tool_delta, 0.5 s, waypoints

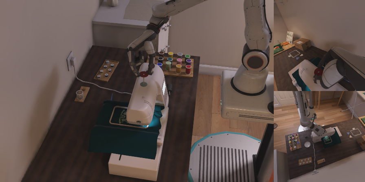R 26 1001 1293, 17 77 -62, -97 3 -23, 17, tips 21 39 176, 21 94 178, 9 62 94, -14 60 84, -30 58 76. Base. Camera 2060, 0 65 76, 100 0 0

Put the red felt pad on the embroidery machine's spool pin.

R492500511501500500485t501505499i500495499m500500500r499500500l501500500 B500500500
